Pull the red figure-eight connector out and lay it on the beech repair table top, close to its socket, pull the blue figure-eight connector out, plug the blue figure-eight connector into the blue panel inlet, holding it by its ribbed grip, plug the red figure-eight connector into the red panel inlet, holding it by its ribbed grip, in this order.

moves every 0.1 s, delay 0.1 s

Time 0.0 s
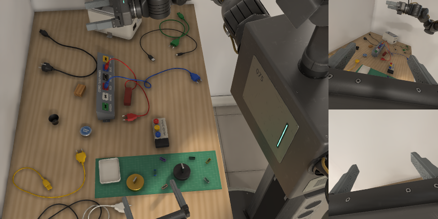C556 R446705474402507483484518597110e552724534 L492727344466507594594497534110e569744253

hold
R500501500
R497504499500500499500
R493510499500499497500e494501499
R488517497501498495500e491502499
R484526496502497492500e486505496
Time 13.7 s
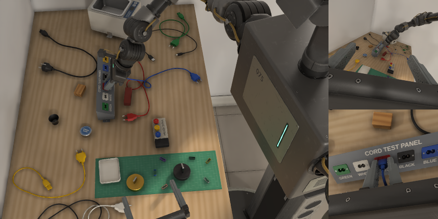C556 R448806488449586497493500600019e521713531 L492727344466507594594497534110e569744253

R506488501
R507483501
R509479500
R510478500
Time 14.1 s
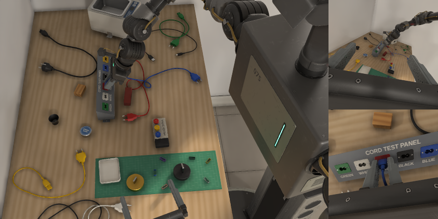C556 R449802488449586497493500600019e522709532 L492727344466507594594497534110e569744253

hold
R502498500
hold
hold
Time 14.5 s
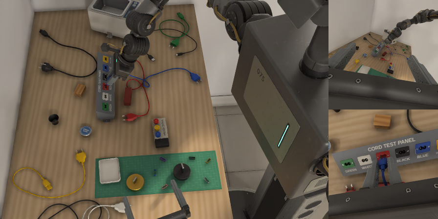C556 R451799488449586497494499600019e523706533 L492727344466507594594497534110e569744254

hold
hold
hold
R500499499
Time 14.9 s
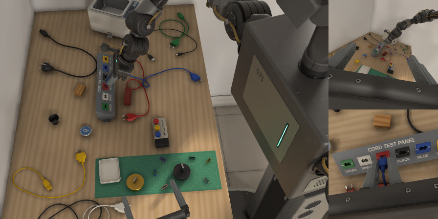C556 R451799488449586497494499600019e522706533 L493726344466507594594497534110e569744253

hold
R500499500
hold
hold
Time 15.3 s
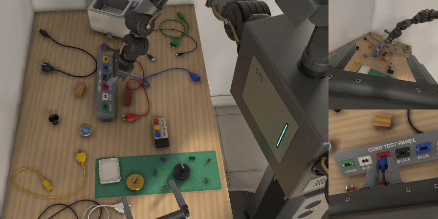C556 R451799488449586497494500600019e522706533 L492727344466507594594497534110e569744253

hold
R501500509500500499500
R502500519500500497500
R502499532500500496500
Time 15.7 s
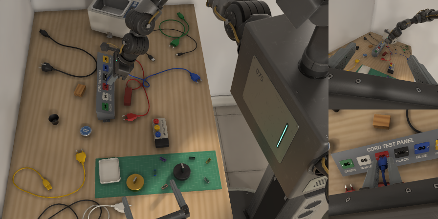C556 R452799491450587497493500600019e523704533 L492727344466507594594497534110e569744253

R503499539500500495500
R502500542500500494500
R502502540501500494500
R501503531501501496500
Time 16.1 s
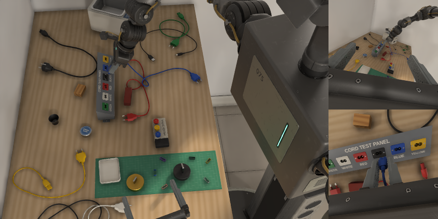C556 R453799507457590497493500600019e524697535 L492727344466507594594497534110e569744253

R500503520501501497500
R500502510
hold
hold
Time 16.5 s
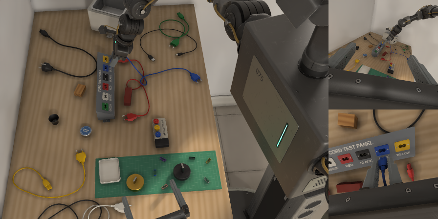C556 R453800512459591498494499600019e525697535 L492727344466507594594497534110e569744253

R500499500
hold
hold
R500500500
R499501501
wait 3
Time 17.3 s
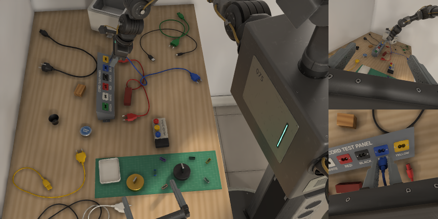C556 R452800512459591498494499600019e524697535 L492727344466507594594497534110e569744253

R494500499500499502500
R488500498500499503500
R489502498
R493504499
